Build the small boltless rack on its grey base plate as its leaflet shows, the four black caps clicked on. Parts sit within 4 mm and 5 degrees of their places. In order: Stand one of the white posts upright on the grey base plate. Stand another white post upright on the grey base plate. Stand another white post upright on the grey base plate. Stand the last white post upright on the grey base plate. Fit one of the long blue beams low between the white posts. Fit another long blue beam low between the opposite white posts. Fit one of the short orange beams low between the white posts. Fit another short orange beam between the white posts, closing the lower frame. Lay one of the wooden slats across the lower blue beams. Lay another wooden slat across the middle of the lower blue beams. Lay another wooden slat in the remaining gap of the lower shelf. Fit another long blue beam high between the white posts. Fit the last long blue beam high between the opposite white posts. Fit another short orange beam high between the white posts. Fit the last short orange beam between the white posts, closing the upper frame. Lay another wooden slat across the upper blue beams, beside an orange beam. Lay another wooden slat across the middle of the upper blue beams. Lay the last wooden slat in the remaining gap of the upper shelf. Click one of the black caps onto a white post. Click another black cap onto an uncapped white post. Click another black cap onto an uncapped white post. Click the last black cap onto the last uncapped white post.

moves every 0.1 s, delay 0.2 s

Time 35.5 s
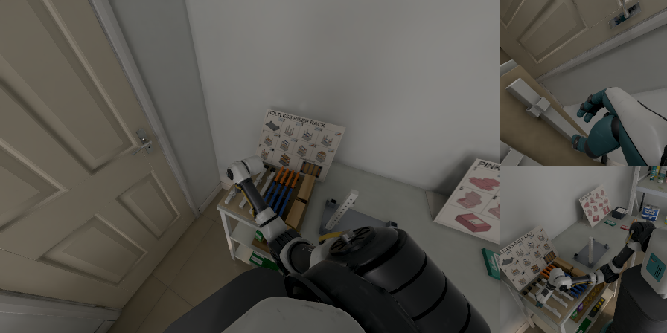C545 R487662386515594531410500544029t515525624i524569626m506568625r490540566l479539560e531629290

hold
R499504498
R499510497499500501500
R499516497
R500516498
R500515499
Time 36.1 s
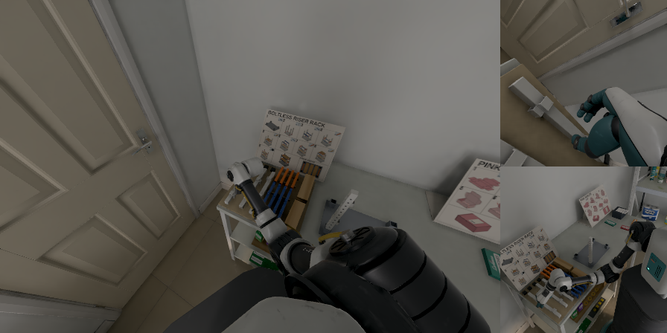C545 R487666385515594530410500544029t515525624i524569626m506568625r490540566l479539560e531630289

R500513499t500505500i500494500m500496500
R499508499
R499504498t500505500i500494500m500495500
Rt500504500i500494500m500495500
Rt500501500i500494500m500495500
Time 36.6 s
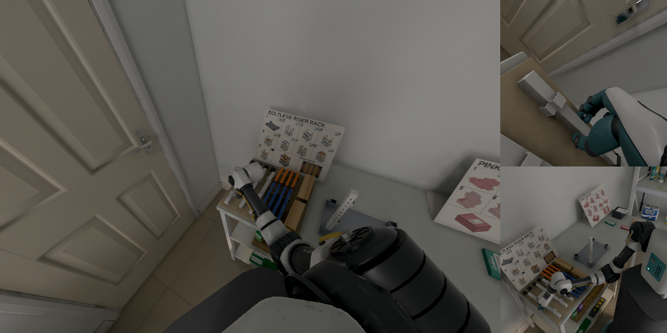C545 R487672385515594530410500544020t515529624i524564626m506565625r490540566l479539560e531630288

R500500499t500499500i500499499m500495500
R500500499t501509498i499495498m500498499r500500499l500500499
Rt502519494i498492497m500495497r500500497l500500497
R500497499t503526491i498489497m500492496
R500489499i498489496m500491496r500500497l501500497
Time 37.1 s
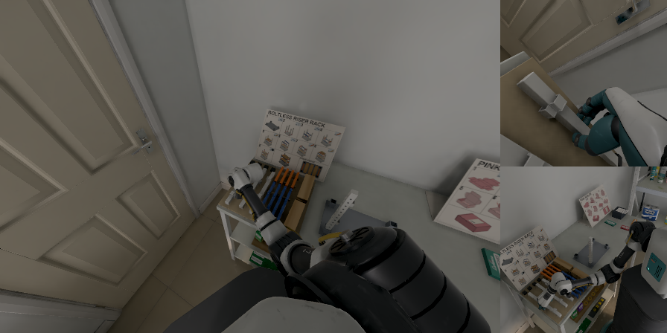C545 R487672385514594530410500544016t515529625i524560625m506561625r490540566l479539559e531630288

R499478500i498488496r500500497
R497465504498500501500t502522492i498487495m499490495r500500497l501501498
R495457508495501504500r500500497l500500498
R493454516491502508500
R491454521487503511500t503523492i498488496r500501497l500500498
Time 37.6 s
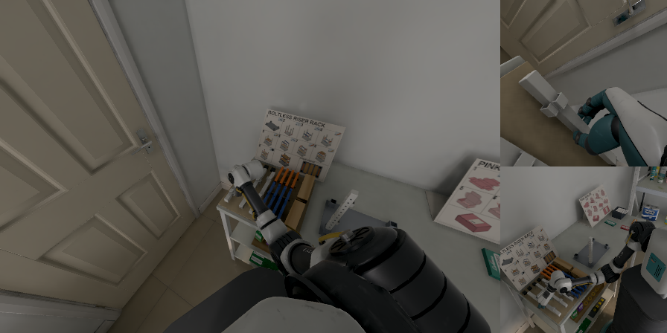C545 R486662386513595528410499544014t515531624i524560625m506561625r490540560l479540555e531628292

R491456525485503513500
R491458524484504514500
R492459522484504514500r499501499l500501499
R492459519484504514500
R494458518485503514500
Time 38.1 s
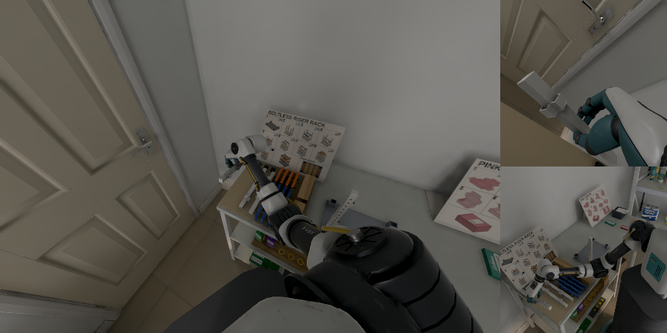C545 R482645395496600506413493549014t515531624i525560626m506561625r491541558l479540553e531615311

R495459516485503514500r500501499l500501499
R496459515485503514500
R497458513484504515500
R498458512485504515500
R498460510486504514500
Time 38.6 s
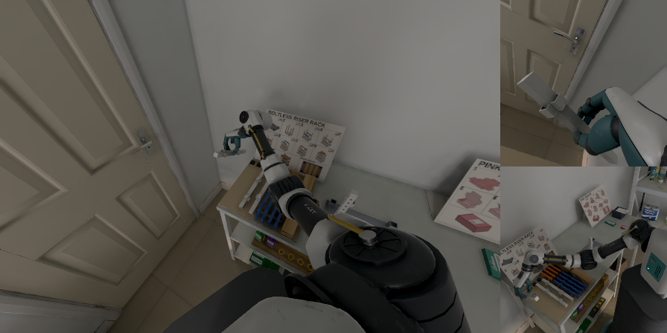C545 R478624403471593479419488557014t515531624i525560626m506561625r490542556l478542551e531599325

R499463508487504513500
R499468505489503511500
R500479502493502507500
R499489500
hold
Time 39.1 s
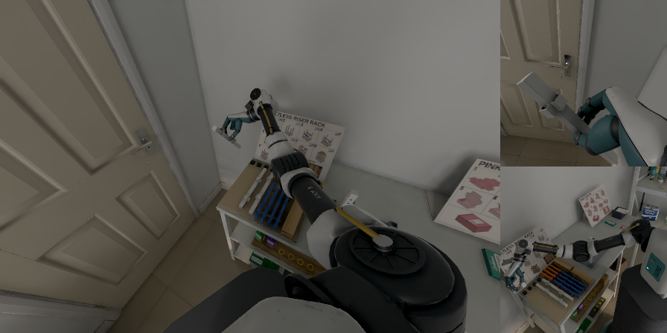C545 R477609407453581464425485564014t515531624i525560626m506561625r490542556l478542551e531586332

hold
hold
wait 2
R501498497
hold
hold
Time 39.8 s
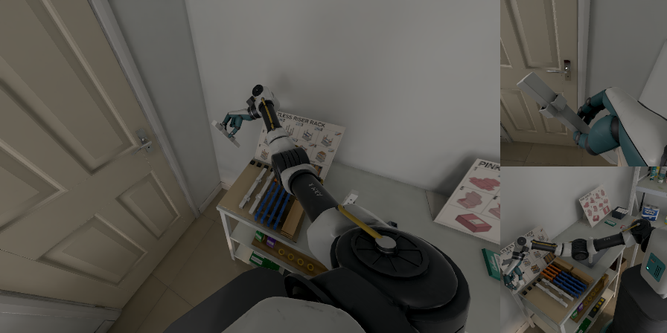C545 R477609407452580463425485564014t515531624i525560626m506561625r490542556l478542551e531586332

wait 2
B500500495
B500500485
R500497497 B500501473
B500501462
B500501452
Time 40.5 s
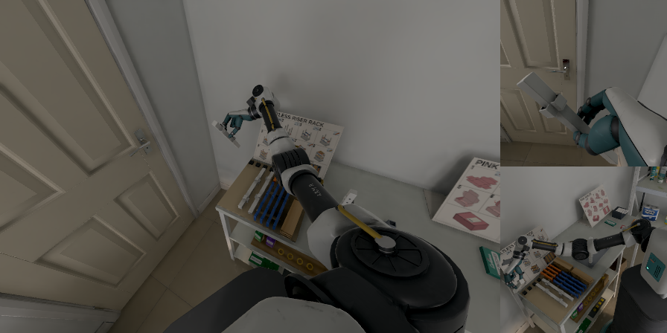C545 R477609407452580463425485564014t515531624i525560626m506561625r490542556l478542551e533586331

B499500443
B499501434
Rt504523492r500501499 B499501428
B500501422
B500501418
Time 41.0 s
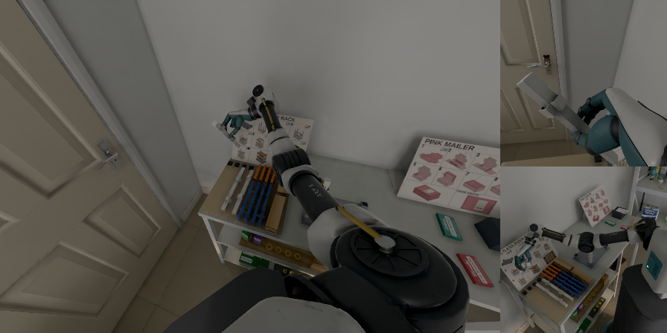C545 R477609407452580463425485564014t515531624i525560626m506561625r490542556l478542551e534586331

B500502417
B499502416
B499501417
B499501420
B500501424
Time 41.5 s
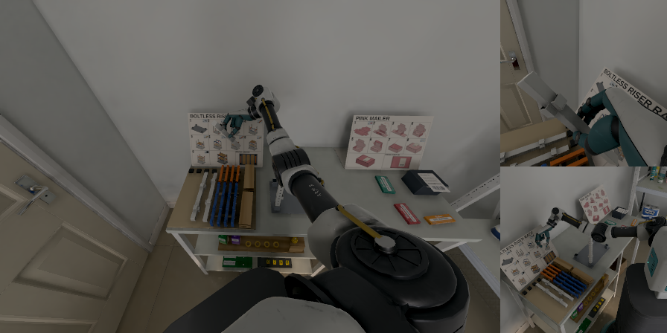C545 R477608407452580463425485564014t515531624i525560626m506561625r490543556l478542551e535586331

B500501430
B500501436
B499501444
B500501453
B500500464
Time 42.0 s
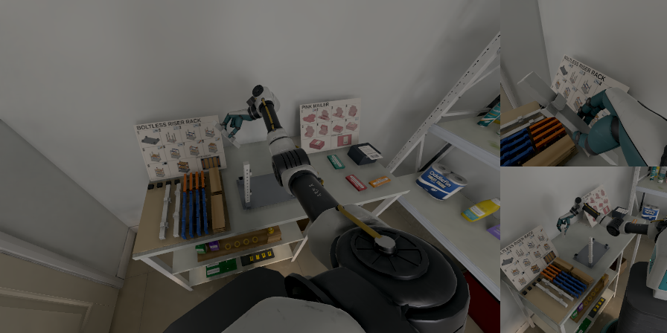C545 R477609407452580463425485565014t515531624i525560626m506561625r490543556l478542551e531586332

B500500475
B500500486
hold
hold
hold
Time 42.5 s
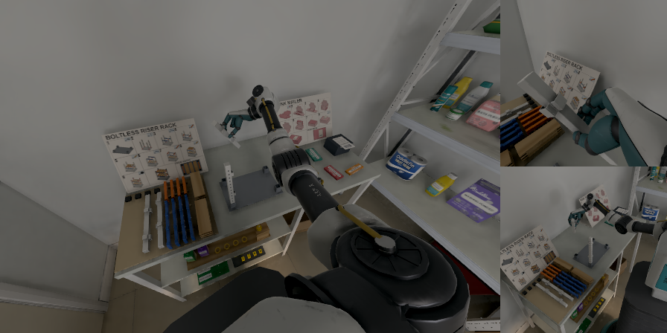C545 R477609407452580463425485565014t515531624i525560626m506561625r490543556l478542551e531586332

hold
hold
R501501495498501504500
R502504491496503508500
R504508488494505513500
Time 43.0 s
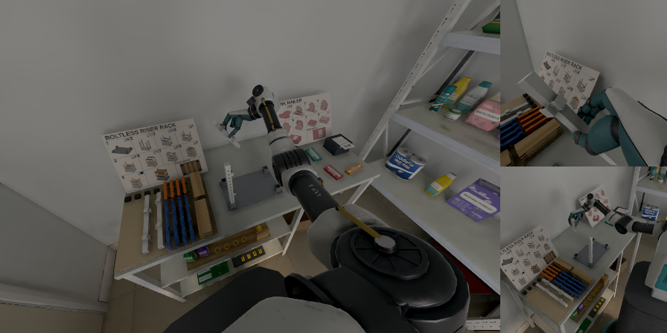C545 R477608407452580463425485564014t515531624i525560626m506561625r490543556l478542551e532587332

R505509486493506515500
R506510483491506516500
R506509481490506516500
R506509480490507517500
R506508479490507517500
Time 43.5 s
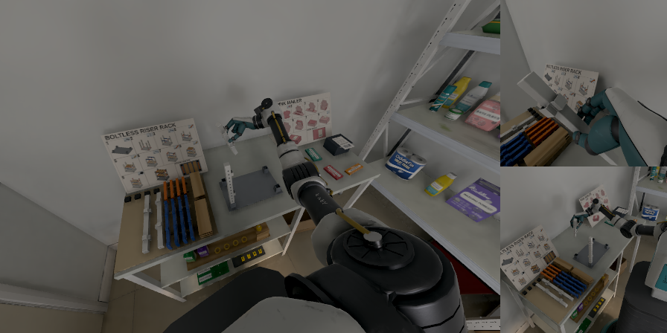C545 R478613401433563460435477572014t515531624i525560626m506561625r490543556l478542551e544600325

R506509478490507516500
R506508476490507516500
R505509476489507516500
R504511477489507515500
R501516480490506514500
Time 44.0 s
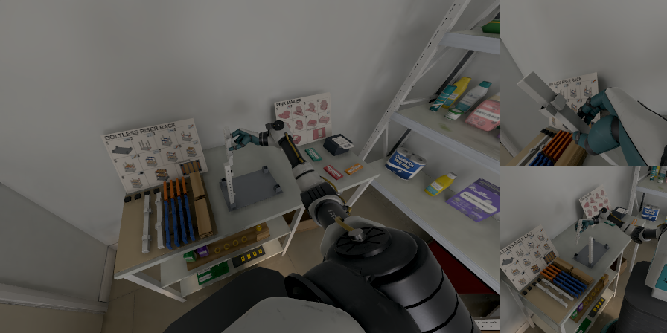C545 R480616392415536460451475583014t515531624i525560626m506561625r490543556l478542551e559610313

R498520483492505512500
R494523490495503508500
R492523496497502503500
R494514500
R497505500500500500500
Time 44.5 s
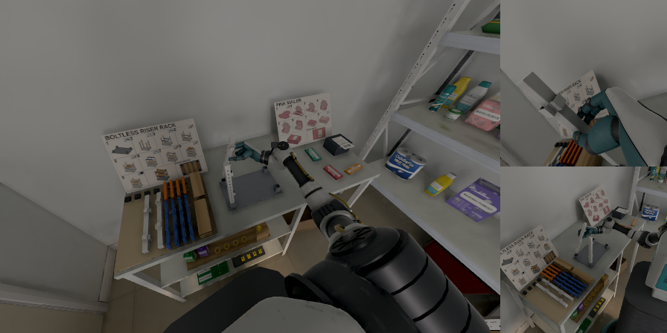C545 R479626385407513465463479590014t515531624i525560626m506561625r490543556l478542551e561616306

hold
hold
hold
hold
hold
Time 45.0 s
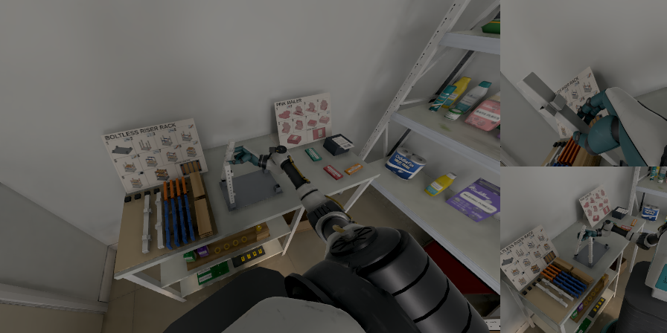C545 R479628386407513465463479590014t515531624i525560626m506561625r490543556l478542551e560616306

R500498499
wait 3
R499497499499500501500
R499497499498501502500
R499499499497502502500t504523492i497487495m500491496
R500502498
R500503498
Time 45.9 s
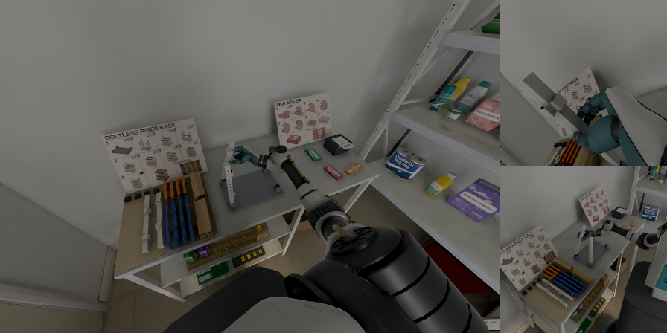C545 R479628386407511465463480591014t515531624i524560626m506561625r490543556l478542551e560616306

R500503498
R501502498
R503500497
R504498496
R504498496
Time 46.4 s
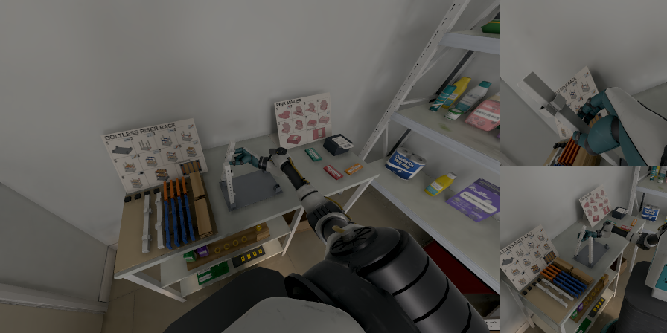C545 R479630386407510466465481592014t515531624i524560626m507561625r490543556l478542551e560617306

R501497497499500498500
R498498499499500497500
R495498500498500496500
R493498501498500495500
R493497501498501495500
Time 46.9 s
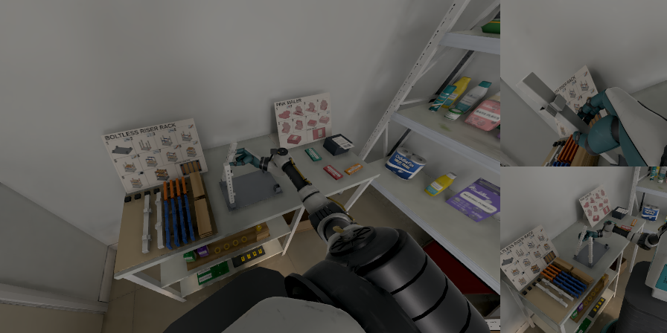C545 R480630386407513466464484592014t515531624i524560626m507561625r490543556l478542551e561617305

R493498501498501495500
R493498500498501496500
R493498501498500496500
R494498501499500496500
R494498501499500496500
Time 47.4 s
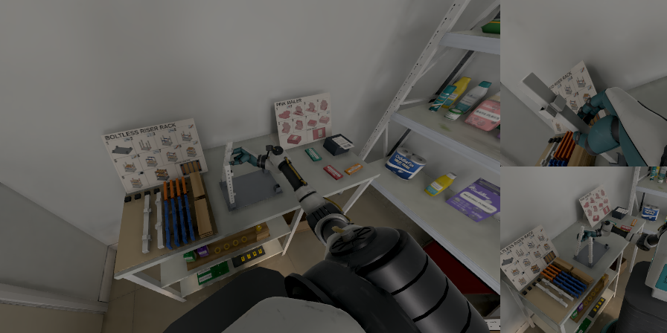C545 R477631387408519466464490593014t515531624i524560625m507561625r490543556l478542551e558618305

R494499501499501496500
R493499501498501496500
R494499501498501496500
R494499501498500496500
R494499501499500496500
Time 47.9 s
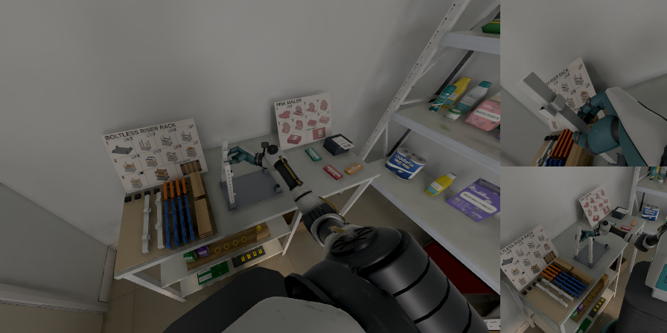C545 R474631388409523466464494593014t515531624i524560626m507561625r490543556l478542551e555618306

R494500501499500496500
R494501501499500496500
R494501500499500496500
R494501500499500497500
R495501500499500497500
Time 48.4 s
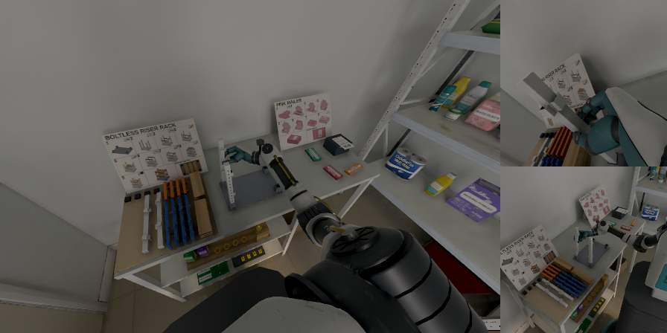C545 R471632389411529466464499593014t515531624i524560626m507561625r490543556l478542551e551618307

R496502501499500497500
R497503500
R498504499
R499504498
R500504498
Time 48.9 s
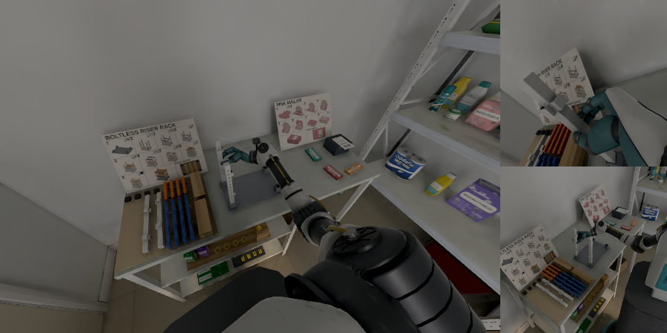C545 R470634390412531465464501593014t515531624i524560626m507561625r490543556l478542551e549618307

R500504498
R500502499
hold
hold
hold
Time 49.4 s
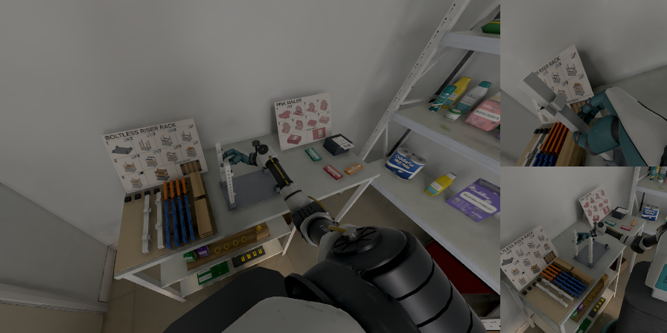C545 R470637390412531465464501593014t515531624i524560626m507561625r490543556l478542551e548618307

R500498497t502513496i499493498m499495498
Rt500501500i500499500m500499500
Rt500498500i500502500m500502500
R502498499t500496500i500504500m500504500
R508496501t500495500i500508500m500507500r500499502l500499501
R516492504t500496500r500499504l501498503
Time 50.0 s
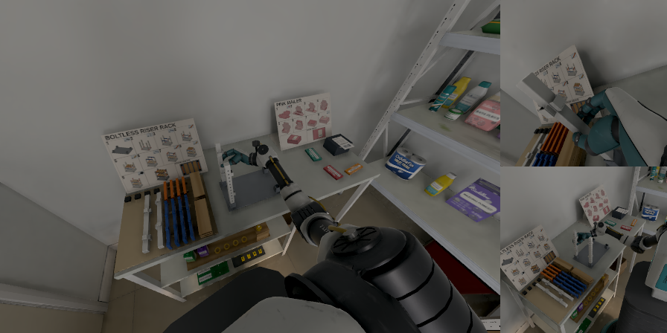C545 R470637390412531465464501593022t515527624i524563626m506564625r490543556l478542551e548619307

R522486508501499499500t500499500r500498507l501498505
R523480511503497498500l500500504
R516472513507495494500i500500499r500500502l500500502
R506466512510492492500r500500502l500500502
R497463510512491490500r500500502
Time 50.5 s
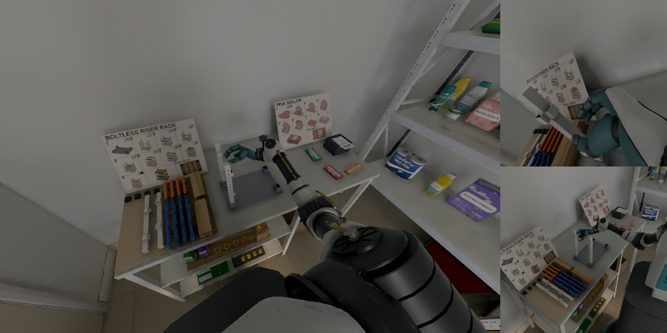C545 R479629395415537463460498592029t515525624i524569625m507569625r490541562l478540556e553614312

R493463509512491489500l500500502
R491464507512491489500r500500502
R491464506512491489500
R490464505512491489500l501500501
R489462504513492489500
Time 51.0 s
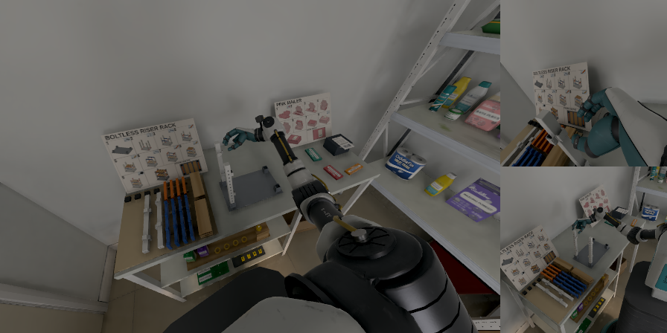C545 R477615399427556461447490584029t515525624i524569625m507569625r490540565l478540558e547605321

R487463502513492489500l500499501
R484466500513492488500
R479471498512491488500
R474475495512491489500
R473479493511492490500l501500500
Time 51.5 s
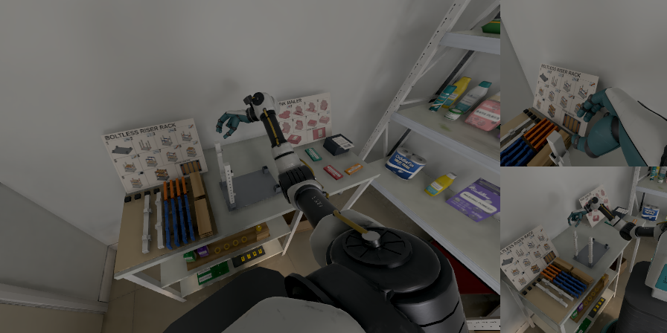C545 R470600400447578466432484572029t515525624i524569625m507569625r490540566l478539560e534596327

R475482492510493491500
R484488494506496494500
R493494496503498497500
hold
hold
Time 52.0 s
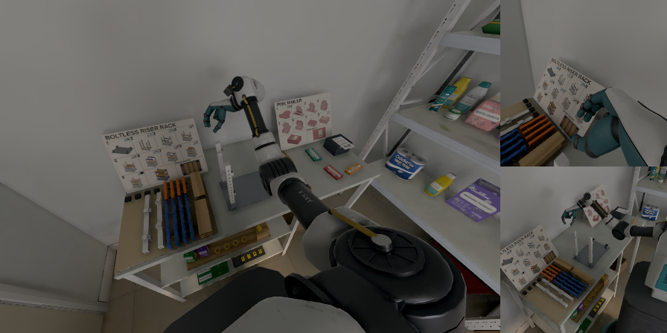C545 R463594399457586472425484564029t515525624i524569625m507569625r490540566l479539560e523591328

hold
hold
hold
hold
R499498498
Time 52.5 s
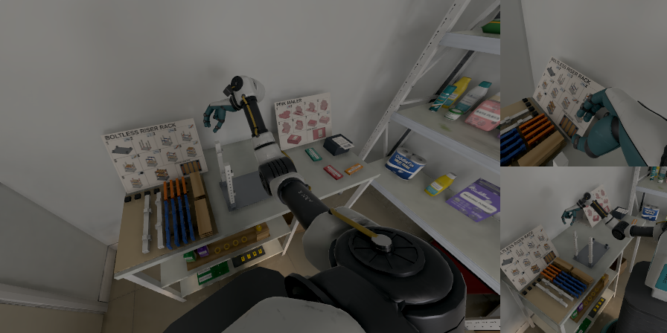C545 R462595399457586472425484564029t515525624i524569625m507569625r490540566l479539560e522591328

B500500507
B500500519
B500499535
B499499549
B499499561
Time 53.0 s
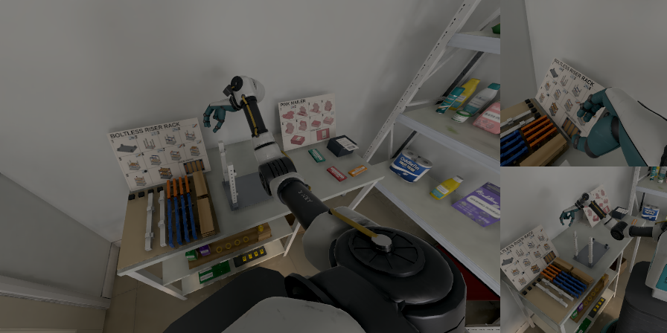C545 R462595399457586472425484564029t515525624i524569625m507569625r490540566l479539560e524591328

B499499570
B500498575
B499498577
B499499575
B499499570
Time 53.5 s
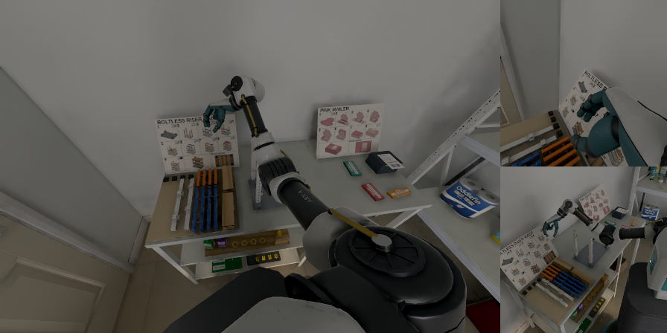C545 R462595399458586472425484564029t515525624i524569625m507569625r490540566l479539560e522591328

B500499562
B500499552
B500499537
B499499522
hold
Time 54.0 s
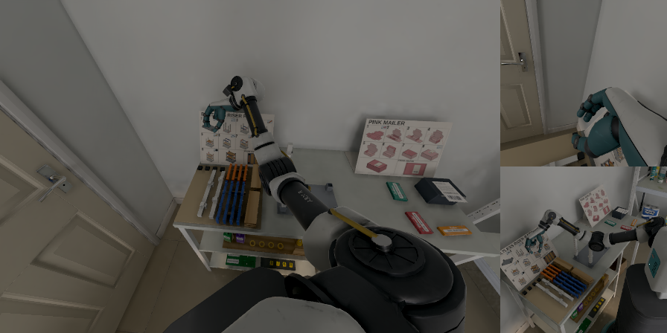C545 R462595399458586472425484564029t515525624i524569625m507569625r490540566l479539560e523591328

hold
hold
hold
hold
R496510494503497497500
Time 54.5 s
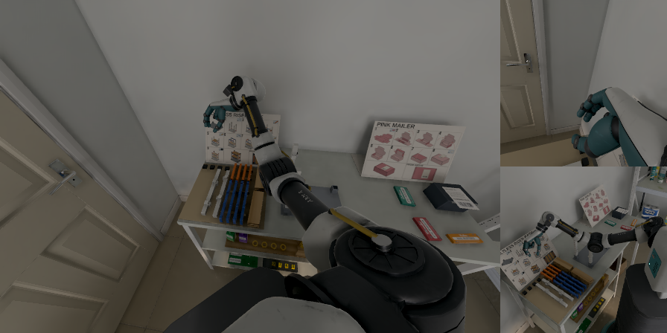C545 R462595399457586472425484564029t515525624i524569625m507569625r490540566l479539560e522591328

R494522489507494494500
R490536483510491492500
R489540481513490491500
R488545479514489490500
R489546478514488489500
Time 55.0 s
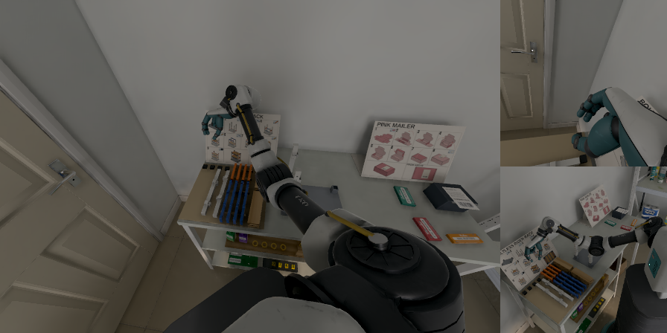C545 R459609393470593480416484553029t515525624i524569625m507569625r490540566l479539560e519598324

R489547477514488489500
R490548476514488489500
R490548475514488490500
R491548474514488489500
R492549474514487489500
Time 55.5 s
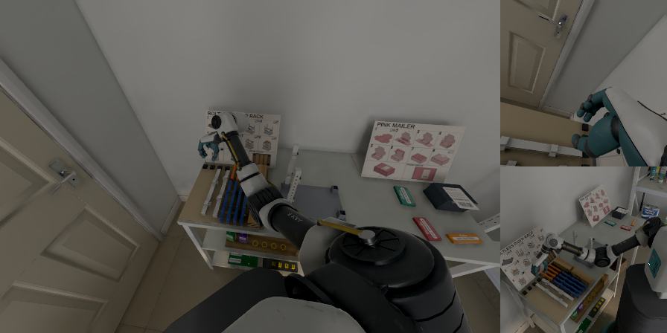C545 R456632384489599498406490532029t515525624i524569625m507569625r490540566l479539560e513611311

R493550474513488490500
R495549477511489491500
R496545481509492493500
R498539488506495496500
R499532493503498498500
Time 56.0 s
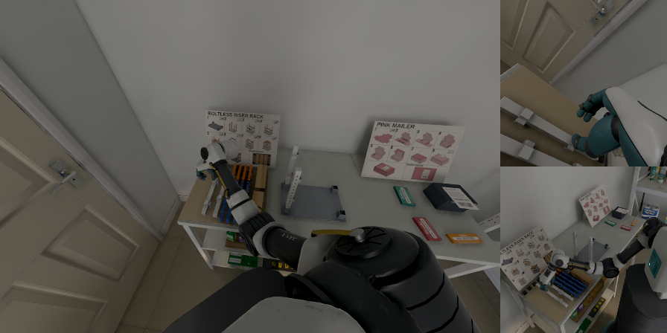C545 R454653375501599515401499515029t515525624i524569625m507569625r490540566l479539560e509620296

R500518498
hold
hold
hold
hold
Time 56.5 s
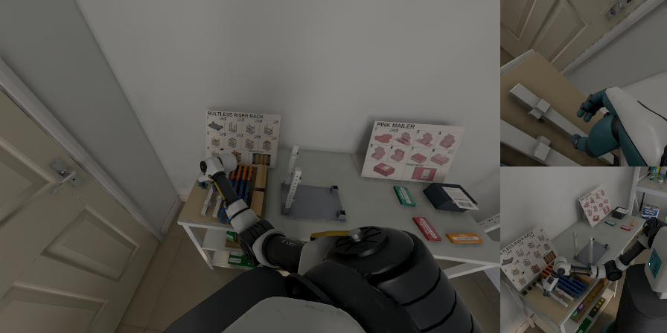C545 R454663374502598517401500513029t515525624i524569625m507569625r490540566l479539560e509622294

hold
R499503498500499500500
R499509497
R500514497
R500516498
R500516498
R500514499t500505500i500496500m500495500
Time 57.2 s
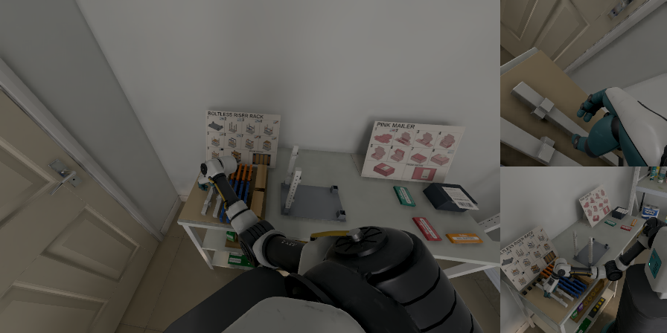C545 R453667373502598517401500513029t515525624i524569625m507569625r490540566l479539560e510622293

R500509499
R500504499t500505500i500496500m500495500
Rt500505500i500496500m500495500
R499499498i500496500m500495500
Rt500499500i500496501m499500500
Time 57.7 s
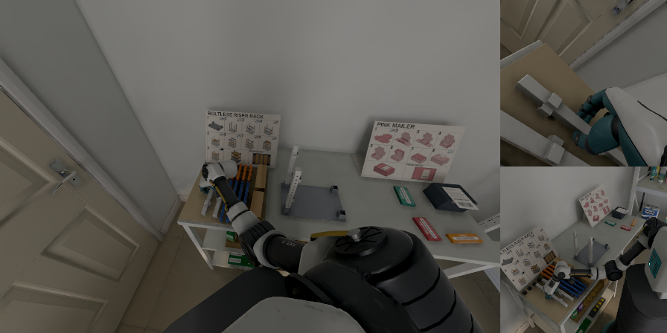C545 R453672373502598517401500513018t515530625i524564625m507563626r490540566l479539560e510622293

Rt500506498i499499499m499497498
R500499499t501516495i499496498m499494497r500500498l500500498
R500497499t502524492i498492497m500490496r500500497
R500489499t503524492i498490497m500489496l501500497
R500480499t503522492m500488495r500500497
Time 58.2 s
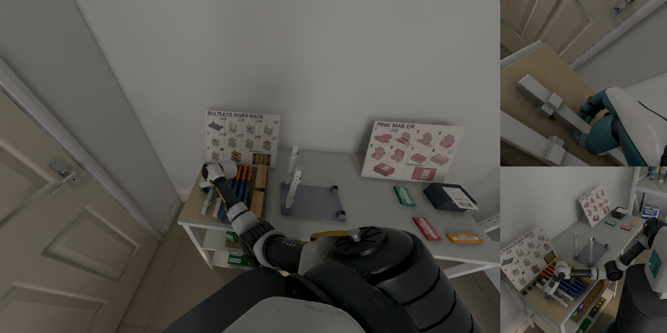C545 R453672373502598517401500512015t515533624i524563625m506562625r490540563l479539558e510622293

R504470500501499499500r500500497l501501497
R511464501503497497500t502521492
R523460504506494493500r500500497l500500498
R533459505508492490500l500500498
R541458506510490488500t501521492r499501497l500500498
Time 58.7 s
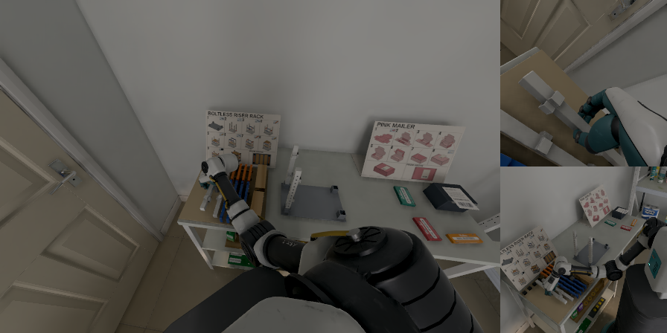C545 R458660374505598521400503509014t516533624i523563625m507562626r491540560l479540554e511622293

R545458505511489487500
R547459505512489486500l500501499
R547460504512489486500
R547460503512489485500r500501499l500501499
R547461502512489485500
